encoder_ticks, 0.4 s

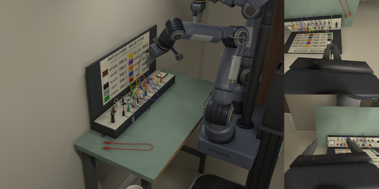R joints -40 8 -40 66 -16 108 -9, 393 -308 463, -1 0 -100, -10 100 0, 100. L joints -86 46 -142 94 -131 -89 119, 381 275 471, 57 -10 -82, 19 98 0, 10. Torso joints 517. Base. Camera -248 1397 1110, 43 -73 -53, -86 -51 0
1589,2139,1596,2798,1871,3276,1940,100,1069,2569,428,3121,552,1041,3401,10,517,0,0,2048

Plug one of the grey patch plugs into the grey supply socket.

1589,2139,1596,2798,1871,3276,1941,100,1069,2569,427,3121,553,1041,3402,0,517,0,0,2048
